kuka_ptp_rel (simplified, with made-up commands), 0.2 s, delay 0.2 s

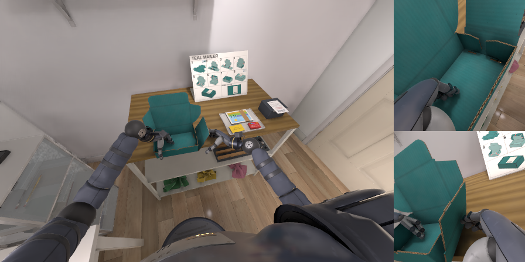R joints -3 29 -6 103 80 -42 14, 497 -154 866, 7 89 -46, 100 -6 5, 96, tips 15 -12 123, 21 107 123, 4 106 125, -13 107 121, -28 104 102. L joints 34 18 -39 96 41 -84 16, 507 43 852, -28 -7 -96, -83 52 21, 96, tips 15 9 122, 21 -104 125, 4 -108 125, -12 -107 121, -28 -105 102. Torso joints 716. Base. Head -14 50. Camera 120 -19 1424, 63 -16 -76, -24 -97 0

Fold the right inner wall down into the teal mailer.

R: PTP_REL {A1 4.32, A2 -2.22, A3 -1.16, A4 -4.57, A5 -1.17, A6 0.57, A7 2.92}
R: GRIP(95.8)
R: SET_index({index_x 0.7, index_y -1.3, index_z -0.2})
L: SET_middle({middle_x 0.0, middle_y 0.2, middle_z 1.0})
